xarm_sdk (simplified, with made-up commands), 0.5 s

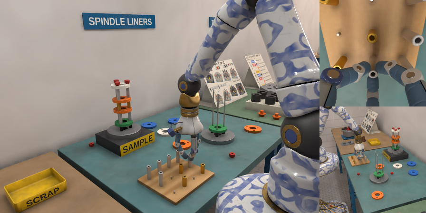R 416 -28 881, 0 0 -100, 88 -48 0, 11, tips 0 -12 147, 11 7 148, -13 7 147. Base. Camera -69 540 1289, 71 -64 -29, -68 -73 -4
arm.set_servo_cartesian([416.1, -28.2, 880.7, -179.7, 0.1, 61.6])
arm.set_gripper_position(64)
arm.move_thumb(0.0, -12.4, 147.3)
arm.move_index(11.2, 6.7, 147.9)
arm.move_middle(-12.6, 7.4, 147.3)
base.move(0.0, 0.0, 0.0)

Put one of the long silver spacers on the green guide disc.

arm.set_servo_cartesian([417.2, -27.8, 896.0, -179.7, 0.1, 61.6])
arm.set_gripper_position(0)
arm.move_thumb(0.0, -8.3, 144.3)
arm.move_index(5.4, 3.2, 143.5)
arm.move_middle(-7.1, 4.5, 144.3)
base.move(0.0, 0.1, 0.0)
